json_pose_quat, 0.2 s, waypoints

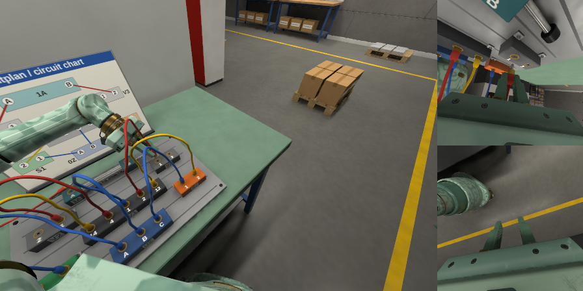R 331 -397 178, 1 1 -100, 75 -67 0, 34. L 429 303 98, -5 -75 -66, 100 -7 1, 13. Base. Head 12 47. Camera 142 16 497, 66 14 -74, 21 -98 0
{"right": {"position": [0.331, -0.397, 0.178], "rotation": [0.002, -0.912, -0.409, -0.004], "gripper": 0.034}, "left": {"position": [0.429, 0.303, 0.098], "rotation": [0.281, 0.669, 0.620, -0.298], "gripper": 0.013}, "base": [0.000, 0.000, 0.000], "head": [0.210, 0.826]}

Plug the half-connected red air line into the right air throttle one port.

{"left": {"position": [0.429, 0.304, 0.098], "rotation": [0.281, 0.669, 0.620, -0.297], "gripper": 0.001}, "head": [0.208, 0.826]}
